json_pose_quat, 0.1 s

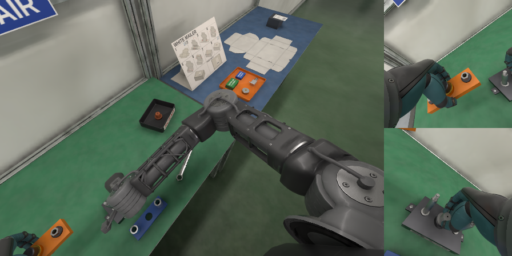R 486 0 66, 1 0 -100, 100 0 1, 18, tips 15 28 124, 24 61 125, 6 61 125, -10 43 56. L 485 214 193, 3 0 -100, -100 -2 -3, 44, tips 15 -14 125, 24 -73 125, 7 -74 126, -10 -43 56. Base. Camera 204 -55 701, 35 -43 -83, -78 -63 0
{"right": {"position": [0.486, 0.000, 0.066], "rotation": [0.002, 0.705, 0.709, 0.002], "gripper": 0.018, "thumb": [0.015, 0.028, 0.124], "index": [0.024, 0.061, 0.125], "middle": [0.006, 0.061, 0.125], "ring": [-0.010, 0.043, 0.056]}, "left": {"position": [0.485, 0.214, 0.193], "rotation": [0.009, -0.713, 0.701, -0.010], "gripper": 0.044, "thumb": [0.015, -0.014, 0.125], "index": [0.024, -0.073, 0.125], "middle": [0.007, -0.074, 0.126], "ring": [-0.010, -0.043, 0.056]}, "base": [0.000, 0.000, 0.000]}

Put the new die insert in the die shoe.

{"right": {"position": [0.487, 0.001, 0.065], "gripper": 0.004, "thumb": [0.016, 0.045, 0.119], "index": [0.023, 0.053, 0.123], "middle": [0.006, 0.052, 0.121]}, "left": {"position": [0.486, 0.215, 0.197], "gripper": 0.029, "thumb": [0.018, -0.049, 0.115], "index": [0.022, -0.057, 0.121], "middle": [0.006, -0.056, 0.119]}}
